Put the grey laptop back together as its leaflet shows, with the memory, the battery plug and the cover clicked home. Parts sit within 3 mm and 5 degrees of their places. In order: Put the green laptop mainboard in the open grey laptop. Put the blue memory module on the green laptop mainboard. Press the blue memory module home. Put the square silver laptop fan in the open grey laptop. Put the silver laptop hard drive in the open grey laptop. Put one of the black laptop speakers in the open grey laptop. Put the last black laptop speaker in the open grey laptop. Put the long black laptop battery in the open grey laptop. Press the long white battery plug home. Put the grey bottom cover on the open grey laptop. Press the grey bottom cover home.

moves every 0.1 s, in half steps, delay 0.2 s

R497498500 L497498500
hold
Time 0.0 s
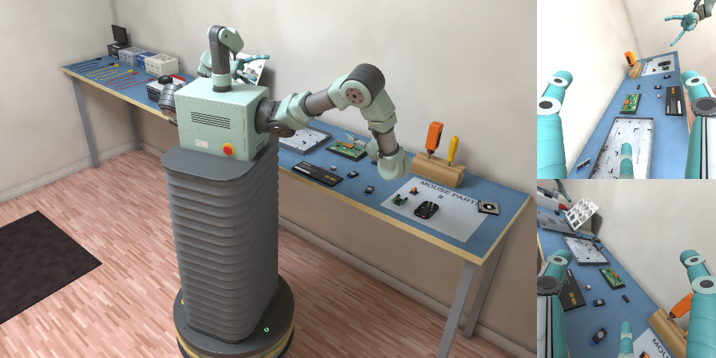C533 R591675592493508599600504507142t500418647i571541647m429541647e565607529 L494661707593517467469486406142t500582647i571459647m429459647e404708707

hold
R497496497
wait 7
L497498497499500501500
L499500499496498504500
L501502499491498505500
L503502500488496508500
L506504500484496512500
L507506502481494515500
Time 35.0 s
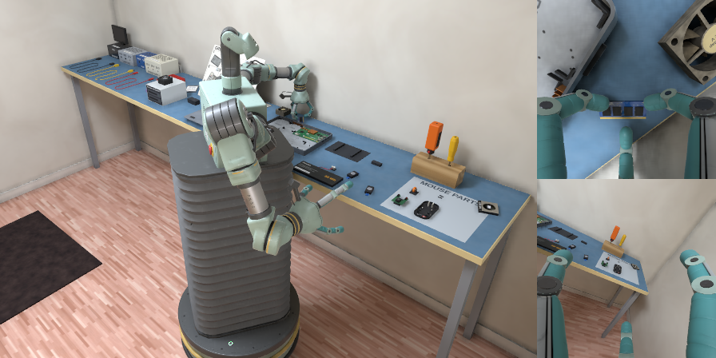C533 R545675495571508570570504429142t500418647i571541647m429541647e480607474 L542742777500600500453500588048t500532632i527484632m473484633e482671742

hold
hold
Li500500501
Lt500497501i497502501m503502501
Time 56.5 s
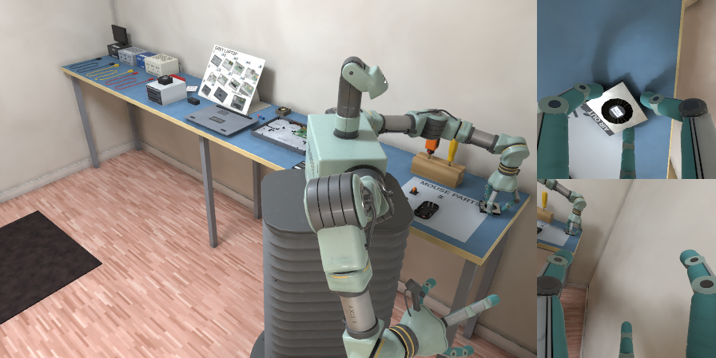C533 R597675401587508549549504413142t500418647i571541647m429541647e529607397 L708741578500600500594500465057t500526643i539483646m463484646e644670604

Lm529509490
L499496501
L499492501
L499480501
L497464503
L497446503i470510491
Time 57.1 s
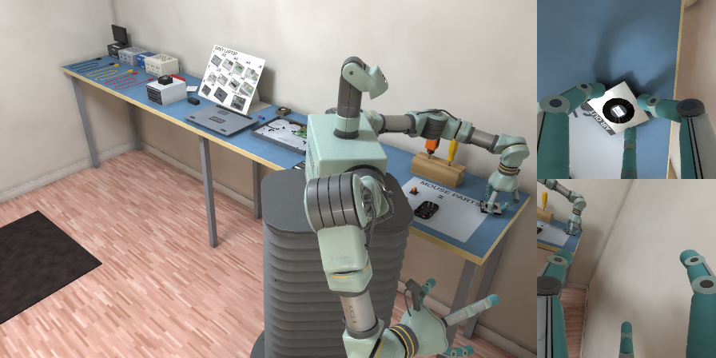C533 R597675401587508549549504413142t500418647i571541647m429541647e529607397 L708741578500600500594500465055t500524642i539484646m463486646e644670604

L496434501
L497436500
L499448501
L499468501i470509491m529508490
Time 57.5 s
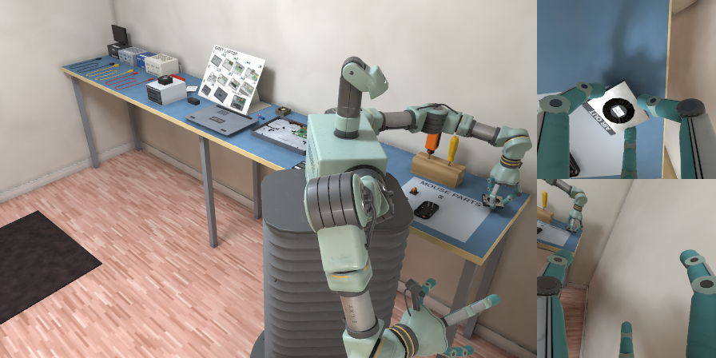C533 R597675401587508549549504413142t500418647i571541647m429541647e529607397 L708732578500600500594500465055t500524642i539484646m463486646e644666606

L497484503
hold
L497496503
hold
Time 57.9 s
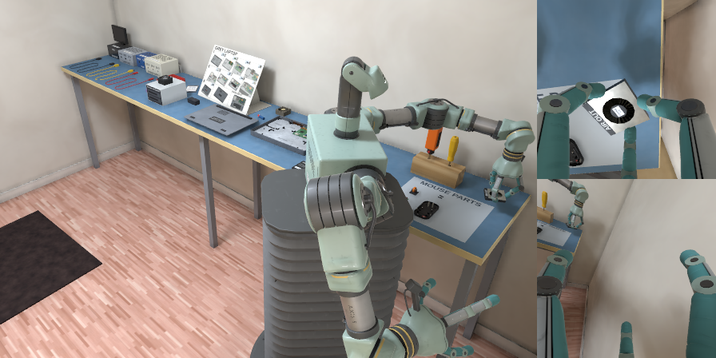C533 R597675400587508549549504413142t500418647i571541647m429541647e529607397 L708727578500600500594500465055t500524642i539484646m463486646e644662607

Lm530508490
L496496501501504499500t500494498
L492492500500514497500
L484488501502532493500
L476482500502552490500
L470480500503568486500i470508491
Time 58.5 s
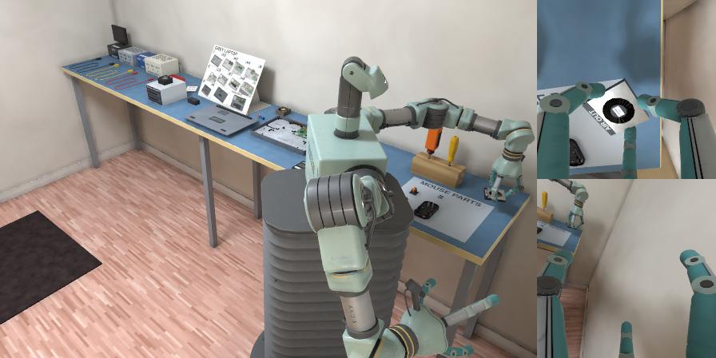C533 R597675400587508549549504413142t500418647i571541647m429541647e529607397 L708727578500600500593500463055t500524643i539484646m463486646e644661607

L467476500505578485500
L465476500508584485500
L465476500509588483500m530507490
L463480498511588485500
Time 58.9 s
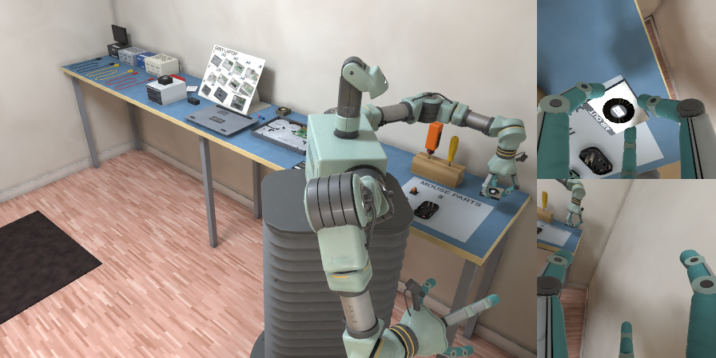C533 R597675401587508549549504413142t500418647i571541647m429541647e529607397 L704724578508600501573495432055t500524643i539484646m463486646e640659616

L466480498513586485500
L466480498516586485500
L466482498519586485500
L465482500521584484500
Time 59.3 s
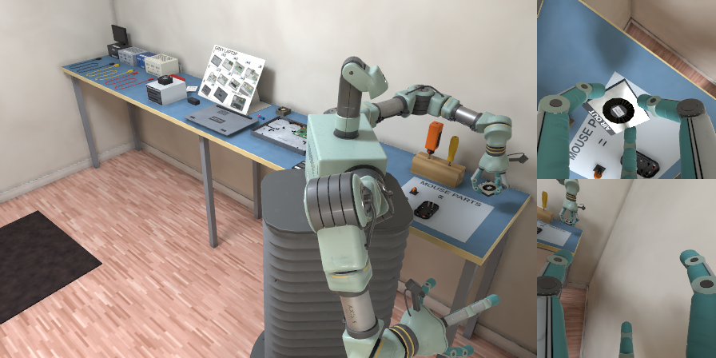C533 R597675401587508549549504413142t500418647i571541647m429541647e529607397 L698721577518598500528495404055t500524643i539484646m463485646e636655624

L463486498523584484500
L465486500523582484500
L466490498525576486500
L473494500522564488500
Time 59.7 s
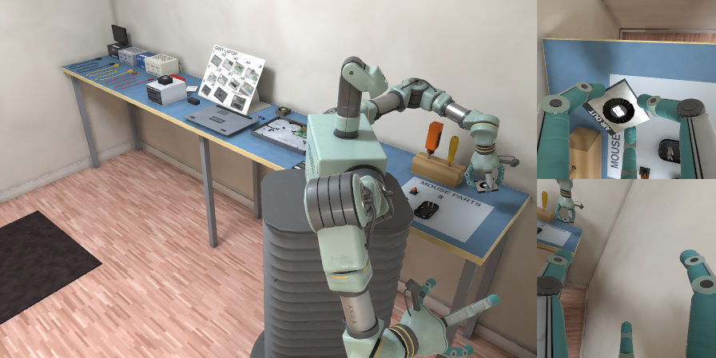C533 R597675401587508549549504413142t500418647i571541647m429541647e529607397 L693718577528596501477508403055t500524643i539484646m463485646e631651630

L477498499517548492500i469508491
L486498499512530495500
L491498502506514497500
hold
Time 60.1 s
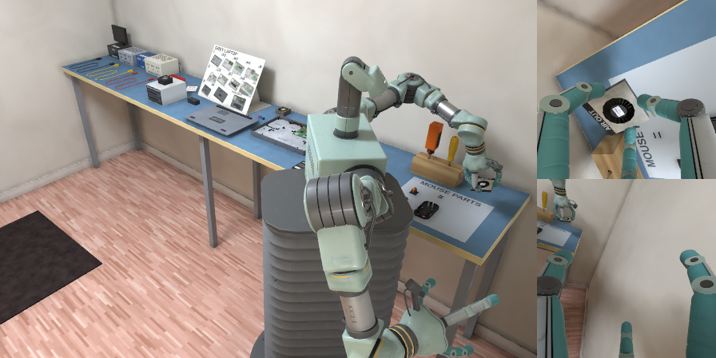C533 R597675401587508549549504413142t500418647i571541647m429541647e529607397 L688717576536593500441523422055t500524643i539484646m463485646e628648633

Li469507491
Lm531506490
L499498501499500499500
hold
hold
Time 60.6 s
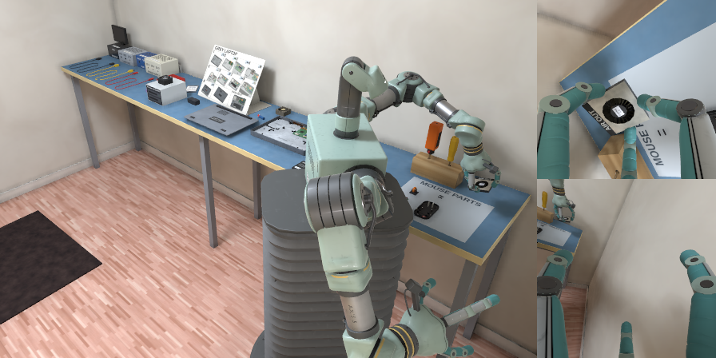C533 R597675401587508549549504413142t500418647i571541647m429541647e530607397 L688717576537593501437526427055t500524643i539484646m463485646e628647634

hold
B499501500
B497503500
B493507500
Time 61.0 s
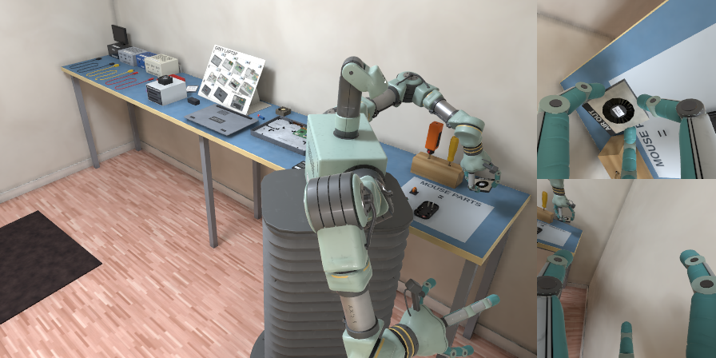C533 R597675401587508549549504413142t500418647i571541647m429541647e530607397 L688717576538593500437526427055t500524643i539484646m463485646e628648634

B489511500
B485516500
B482520500
B478524500
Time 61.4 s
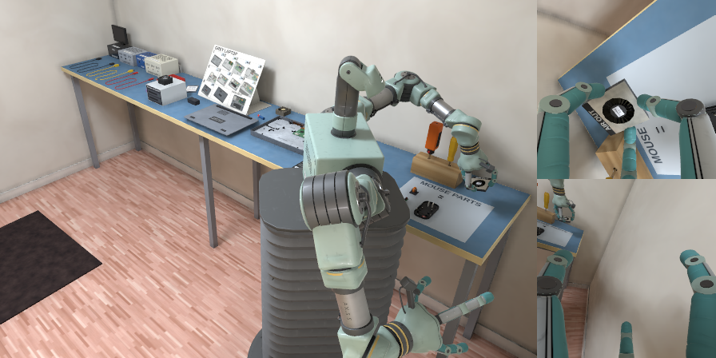C533 R595675403587508549549504413142t500418647i571541647m429541647e527607400 L685717579537593500437526427055t500524643i539484646m463485646e625648636

B474527500
B471530500
B468533500
L496496501i469507490 B465537500
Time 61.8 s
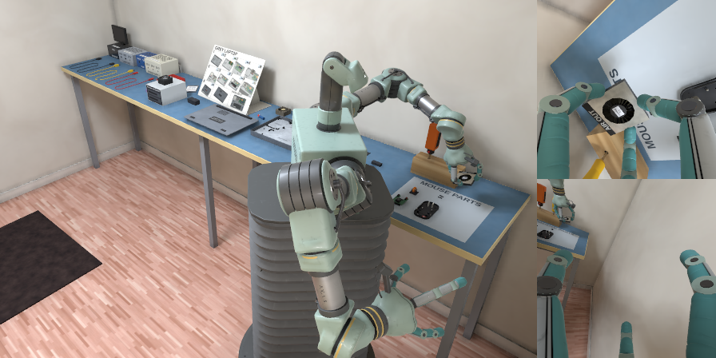C533 R585675413587508549549504413142t500418647i571541647m429541647e518607409 L675717589537593500437526427055t500524643i539484646m463485646e616648645

B461540500
B458543500
B456546500
B454548500
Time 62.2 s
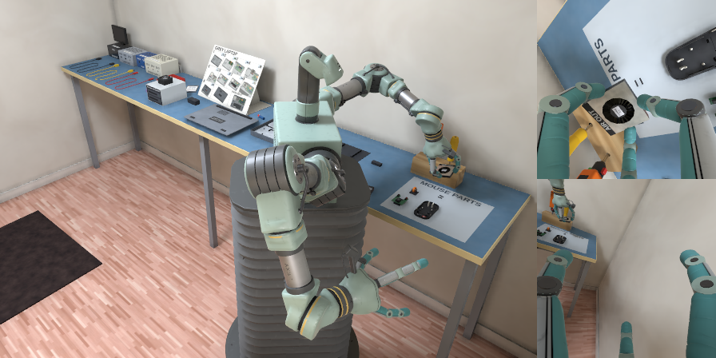C533 R570675427587508549549504413142t500418647i571541647m429541647e504607422 L661717603537593500437526427055t500524643i539484646m463485646e603647659

B452550501
B449552501
Li468507490 B448555500
B446556500
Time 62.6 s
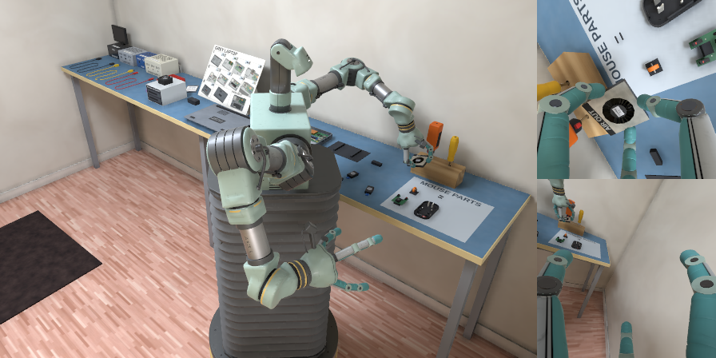C533 R551675446587508549549504413142t500418647i571541647m429541647e486607440 L641717622538593500437526427055t500524643i539484646m463485646e584647677

Lt500495498 B445557500
Lm532506490 B444558500
B444559500
B444559500
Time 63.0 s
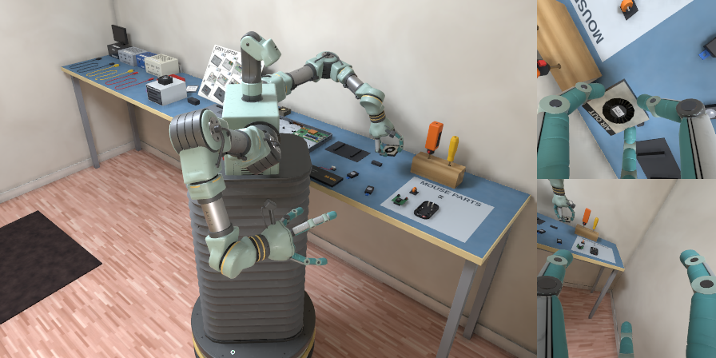C533 R529675468587508549549504413142t500418647i571541647m429541647e464607462 L619717643538593500437526427055t500524643i539483646m463485646e562647698

B443559500
B443559500
B443559501
B444558501
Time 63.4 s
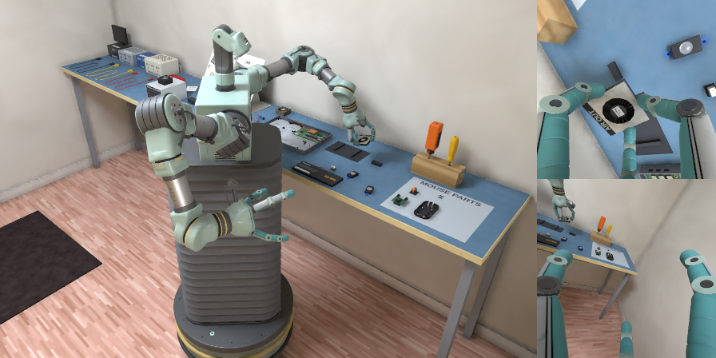C533 R506675490587508549549504413142t500418647i571541647m429541647e441607484 L596717666537593500437526427055t500524643i539483646m463485646e539648721

B445558500
B447556500
B448555500
B450552500
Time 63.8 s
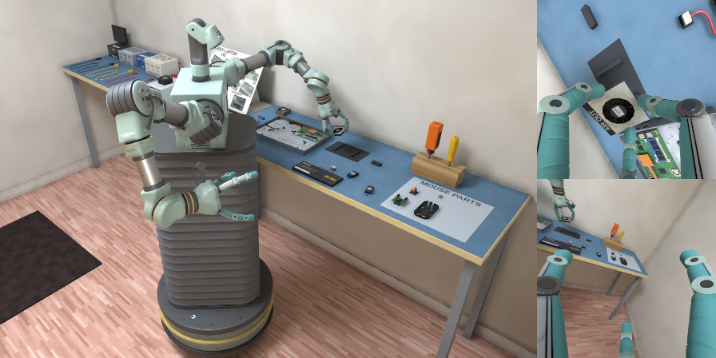C533 R483675513587508549549504413142t500418647i571541647m429541647e418607507 L573717689538593500437526427055t500524643i539483646m463485646e516648743

B451551500
B454548500
B456546500
Lm532505489 B458543500
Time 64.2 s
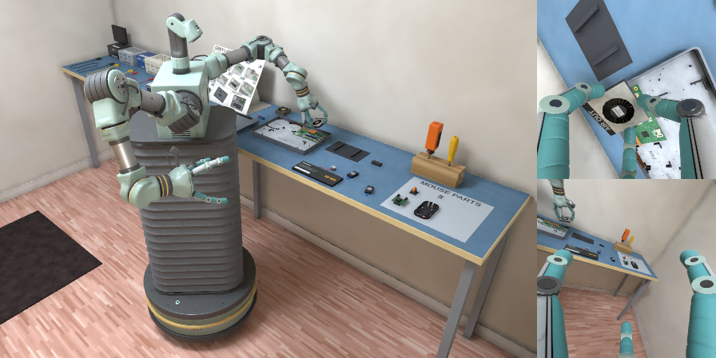C533 R463675533587508550549504413142t500418647i571541647m429541647e398607527 L553717709538593500437526427055t500524643i539483646m463485646e495648764

B461541500
Li469507490 B464538500
Lm531505490 B468534500
B470530500
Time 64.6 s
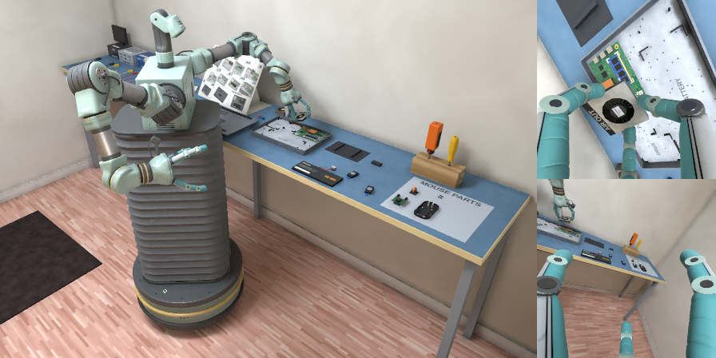C533 R446675550587508550549504413142t500418647i571541647m429541647e380607544 L536717725538593500437526427055t500524643i539483646m463485646e478648781

Lt500496499m532506490 B474527500
B477524500
B481520500
B485516500
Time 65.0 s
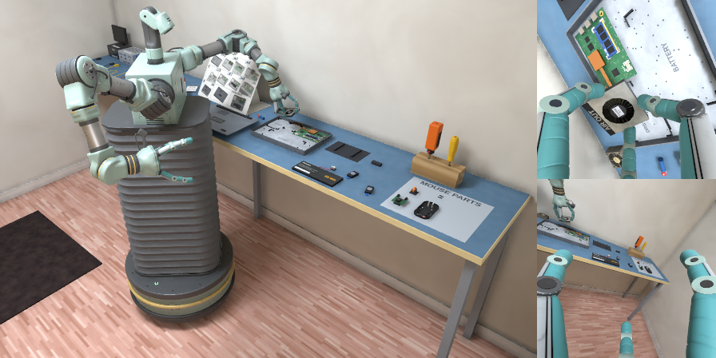C533 R434675561587508549549504413142t500418647i571541647m429541647e368607556 L524717737538593500437526427055t500524643i539483646m463485646e465648793

B489512500
B493508500
hold
hold
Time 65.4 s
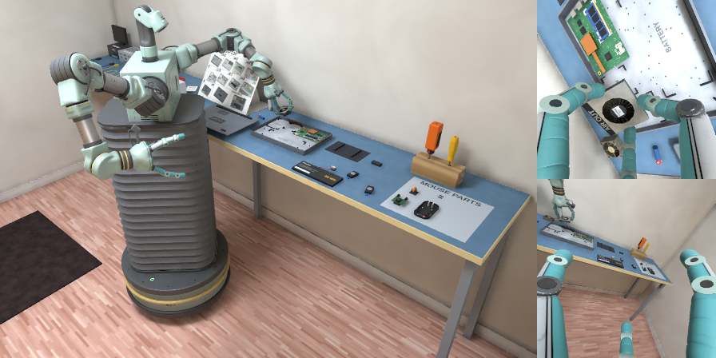C533 R428675567587508549549504413142t500418647i571541647m429541647e361607563 L518717743538593500437526427055t500524643i539483646m463485646e459648800

hold
L510510499501500510500i468507490
L520526501502500520500
L540546502503500536500
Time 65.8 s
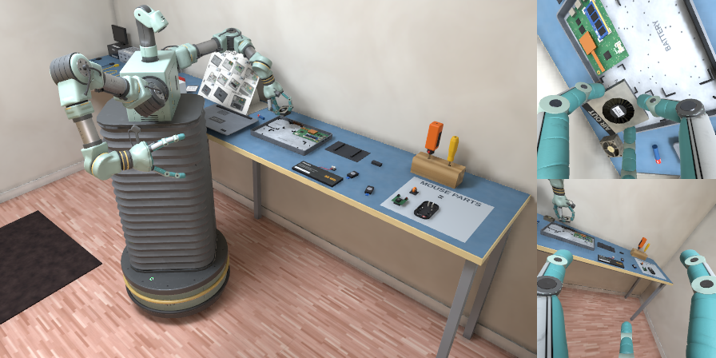C533 R428675567586508550549504413142t500418647i571541647m429541647e360607564 L518717743537593500437526427055t500524643i539483646m463485646e458648801

L554558500502500547500
L555554498502500547500
L544544498501500540500
L525522501502500523500
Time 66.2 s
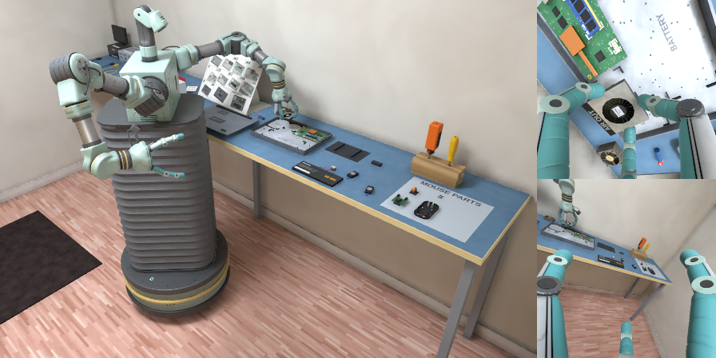C533 R428675567587508549549504413142t500418647i571541647m429541647e360607564 L525725743516599502433512427055t500524643i539483646m463485646e464650792

L510508502
Li468506490
hold
hold
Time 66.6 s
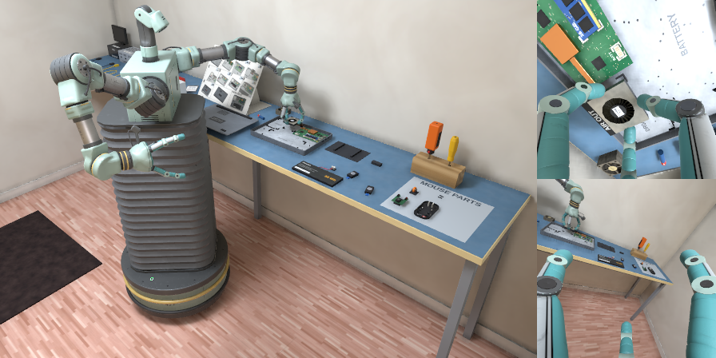C533 R428675567586508550549504413142t500418647i571541647m429541647e360607564 L529730742502600503432503427055t500524643i539483646m463485646e471653780

hold
hold
L498502507500500503500
L495508513503500506500
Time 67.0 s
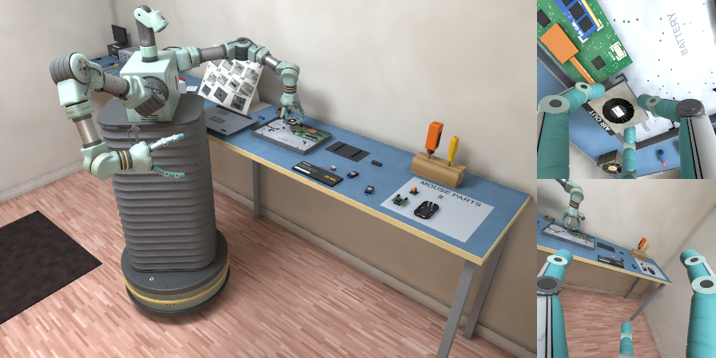C533 R428675567587508550549504413142t500418647i571541647m429541647e360607564 L529730743502600503432503427055t500524643i539483646m463485646e471653780

L494518517505498509500
L495526515507498510500
L497528514505498509500
L498526510504500507500
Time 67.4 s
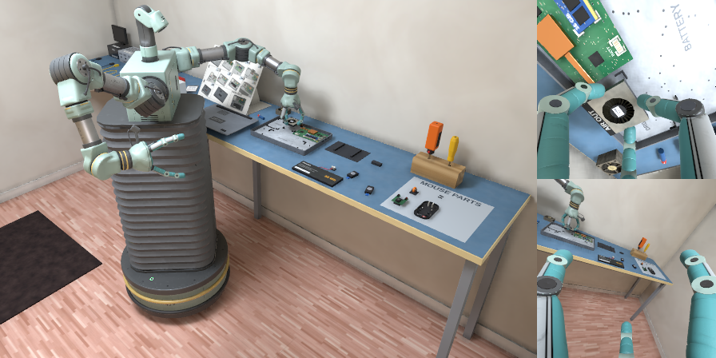C533 R428675567587508550549504413142t500418647i571541647m429541647e360607564 L529732744499600505432502427055t500524643i539483646m463485646e472654779

L497518506
L497512503
L497506503
L497504503t500497499i478509494m523508493
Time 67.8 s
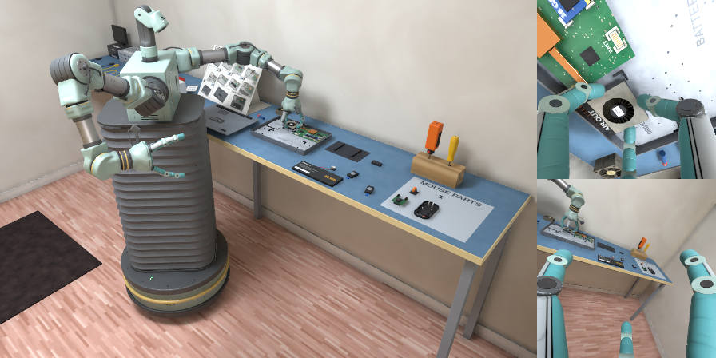C533 R428675567587508550549504413142t500418647i571541647m429541647e360607564 L528737746494600507432501427055t500524643i539483646m463485646e473657776

Lt500499500i491502499m509501499
Lt500501500i500499500m500499500
Lt500502500i502498500m498498500
Lt500503500i502498500m498498500
Lt500504500i503497500m497498500
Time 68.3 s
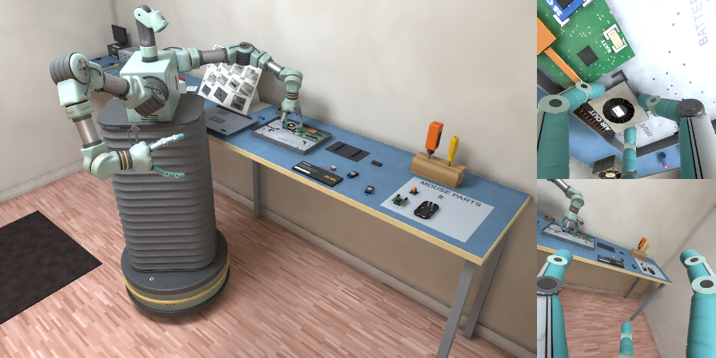C533 R428675567587508550549504413142t500418647i571541647m429541647e360607564 L528738746494600507432501427058t500525643i540483646m462484646e473658776

Lt500517502i508491500m493492500
Lt500518503i510489501m494491501
Lt500515502i511488500m498494500
Lt500507501i511487500m503498500
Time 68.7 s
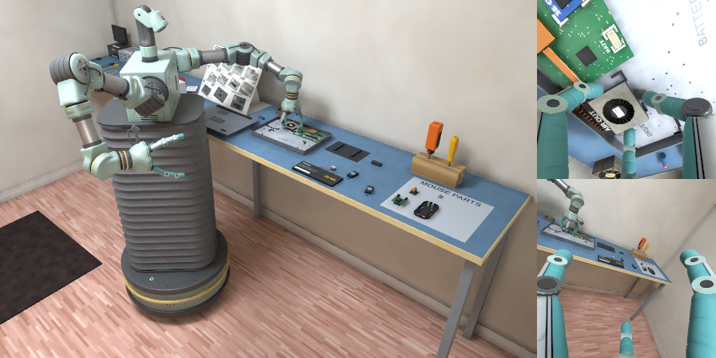C533 R428675567587508550549504413142t500418647i571541647m429541647e360607564 L528738746494600507432501427070t500536645i541481646m457479646e473658776

L501500501499500499500t500504501i511488500
L500498503496500496500
L499496501491500490500t500501500i510493500
L497492503484500482500
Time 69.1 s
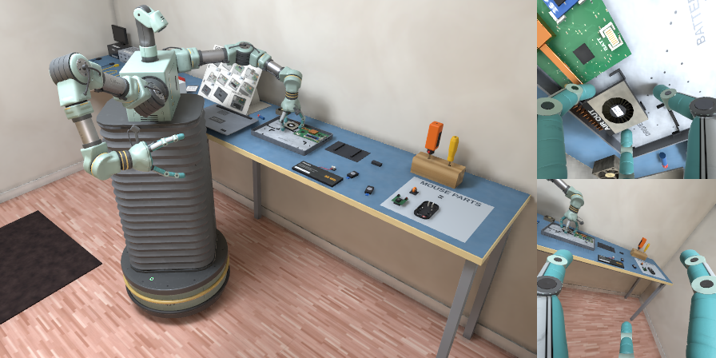C533 R428675567587508550549504413142t500418647i571541647m429541647e360607564 L528738746495600506432501427084t500547647i545472646m458475646e473658776

L497488500478500476500
L500484500480500478500i507498499
L504484496484500482500i507500499
L508490490491500490500i504502499
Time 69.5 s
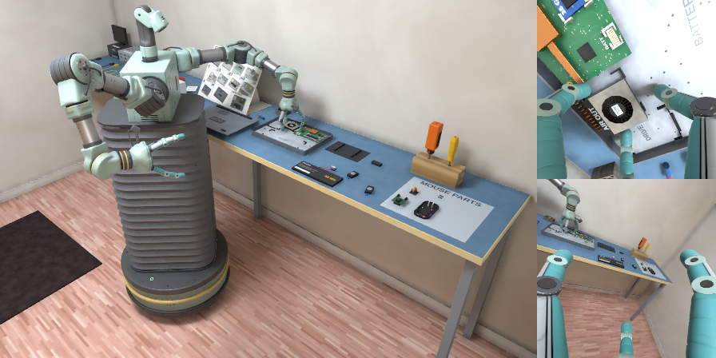C533 R428675567586508550549504413142t500418647i571541647m429541647e360607564 L528737746505600497433502426087t500548646i548467647m458476646e470658784

L510496488
L510498488i504504500
L508498490i504504500
Li504505500
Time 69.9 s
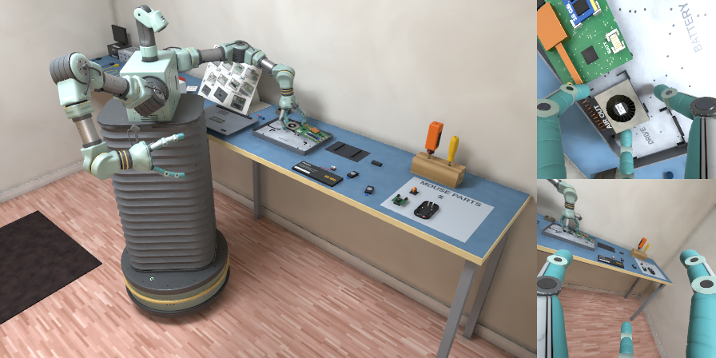C533 R428675567587508550549504413142t500418647i571541647m429541647e360607564 L530736745512599492433502426087t500548646i547467646m458476646e467659789

Li505505500
L497492497i506505500
L494484500501502501500i506506500
L491470502505502509500
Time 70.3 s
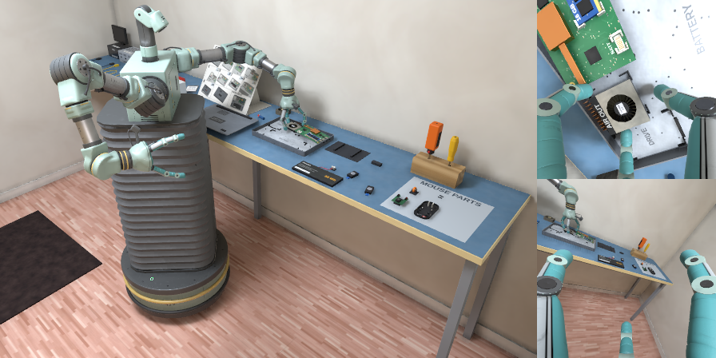C533 R428675567586508550549504413142t500418647i571541647m429541647e360607564 L531736744512599492433502425085t500548646i546470646m458476646e468659787

L487462506509502513500i506505500
L487460509512502516500
L487466509512502516500i503501500
L490478507i496499500
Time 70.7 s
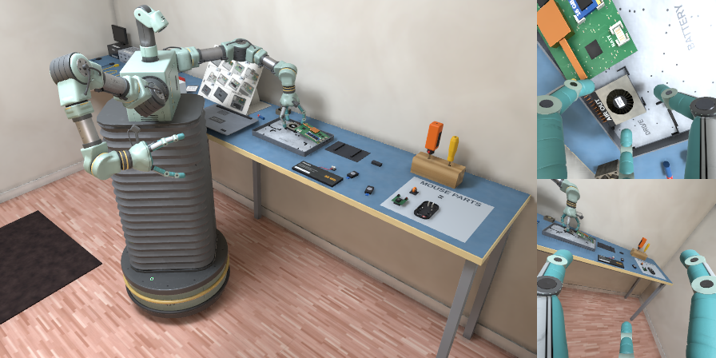C533 R428675567587508549549504413142t500418647i571541647m429541647e360607564 L530731745507600495433501426086t500548646i551476646m458476646e468656786

L494488505504500507500i492499500
Li490500500
hold
hold
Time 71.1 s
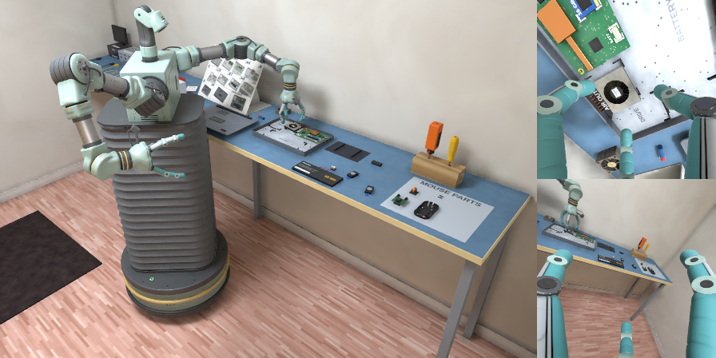C533 R428675567587508550549504413142t500418647i571541647m429541647e360607564 L528728746500600500432500426084t500548646i547475646m458476646e470653783

L505498506504500496500
L514498512509500492500
L527500521518500484500
L540500529522500480500
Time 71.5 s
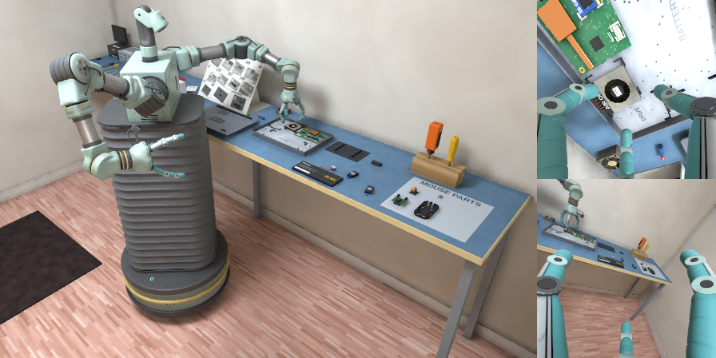C533 R428675567587508550549504413142t500418647i571541647m429541647e360607564 L529728746501600501432501426081t500548646i542476646m458476646e470652782

L545504532527500476500
L544506533525500477500
L533514524521500481500
L520518517513500488500
